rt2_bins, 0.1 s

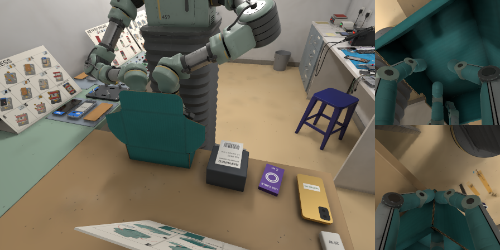R 405 -58 28, 4 0 -100, -34 94 -1, 5, tips 0 -13 143, 4 0 142, -13 6 144. L 451 91 74, 0 0 -100, 100 7 0, 38, tips 0 26 146, 23 -14 147, -24 -14 147. Base. Camera 984 330 555, -75 -26 -61, -29 95 -4

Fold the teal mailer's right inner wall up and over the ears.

0 128 128 128 128 128 128 255 128 128 128 128 128 128 128 128 128 128 127 139 119 128 144 204 128 126 128 127 129 128 130 129 128 128 128 128
